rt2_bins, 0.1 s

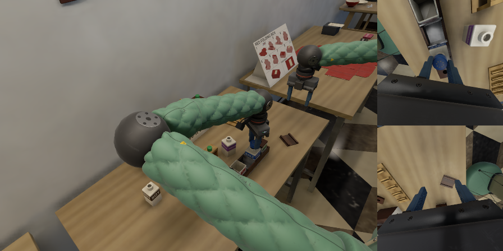R 644 -360 182, 0 0 -100, -98 -18 0, 70. L 633 -63 116, 0 0 -100, 94 -35 0, 34. Camera 216 522 807, 64 -42 -64, -60 -79 -9

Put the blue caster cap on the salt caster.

0 128 128 128 128 128 128 92 128 129 127 128 128 128 187
